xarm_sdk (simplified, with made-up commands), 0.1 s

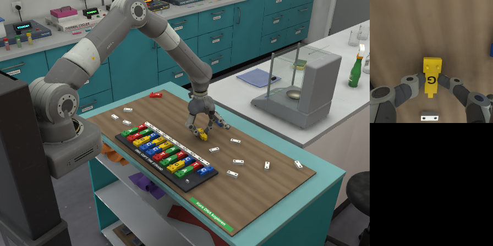R 677 -93 45, 4 -2 -100, 88 -46 5, 20, tips 0 -22 176, 30 114 165, 0 21 178, -30 114 166. Base. Camera -447 -903 945, 66 53 -53, 63 -78 0
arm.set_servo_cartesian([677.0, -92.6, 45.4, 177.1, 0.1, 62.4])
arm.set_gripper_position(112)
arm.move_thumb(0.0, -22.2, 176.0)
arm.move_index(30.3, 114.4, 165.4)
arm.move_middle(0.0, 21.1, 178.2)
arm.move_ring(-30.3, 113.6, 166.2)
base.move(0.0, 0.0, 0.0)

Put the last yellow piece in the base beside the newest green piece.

arm.set_servo_cartesian([673.0, -94.8, 73.3, 177.1, 0.1, 64.1])
arm.set_gripper_position(30)
arm.move_thumb(0.0, -18.7, 174.7)
arm.move_index(30.3, 112.6, 166.2)
arm.move_middle(0.0, 15.7, 176.4)
arm.move_ring(-30.3, 117.2, 162.7)
base.move(-0.2, 0.0, 0.0)
